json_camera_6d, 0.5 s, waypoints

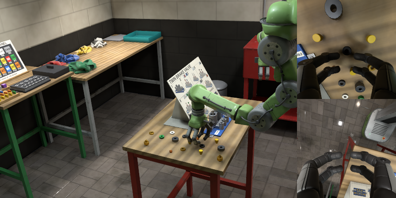R 680 -118 1955, 8 91 41, -23 42 -88, 16, tips 19 -16 131, 18 16 131, -18 16 131, -18 -17 131. L 243 204 1590, 9 91 41, -73 34 -60, 29, tips 18 23 131, 18 -23 130, -18 -23 131, -18 23 131. Base. Camera 882, -9 -91 -41
{"right": {"position": [0.680, -0.118, 1.955], "rotation": [0.969, 0.021, -0.244, -0.231, 0.418, -0.879], "gripper": 0.016, "thumb": [0.019, -0.016, 0.131], "index": [0.018, 0.016, 0.131], "middle": [-0.018, 0.016, 0.131], "ring": [-0.018, -0.017, 0.131]}, "left": {"position": [0.243, 0.204, 1.590], "rotation": [0.683, 0.246, -0.688, -0.725, 0.339, -0.599], "gripper": 0.029, "thumb": [0.018, 0.023, 0.131], "index": [0.018, -0.023, 0.130], "middle": [-0.018, -0.023, 0.131], "ring": [-0.018, 0.023, 0.131]}, "base": [0.000, 0.000, 0.000]}

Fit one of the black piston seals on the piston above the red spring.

{"right": {"position": [0.680, -0.118, 1.955], "rotation": [0.969, 0.021, -0.244, -0.231, 0.418, -0.879], "gripper": 0.016, "thumb": [0.019, -0.016, 0.130], "index": [0.018, 0.016, 0.130], "middle": [-0.018, 0.017, 0.131], "ring": [-0.018, -0.017, 0.130]}, "left": {"position": [0.245, 0.222, 1.598], "rotation": [0.683, 0.245, -0.688, -0.725, 0.339, -0.599], "gripper": 0.018, "thumb": [0.018, 0.017, 0.131], "index": [0.018, -0.018, 0.131], "middle": [-0.018, -0.018, 0.131], "ring": [-0.018, 0.018, 0.131]}, "base": [0.000, 0.000, 0.000]}
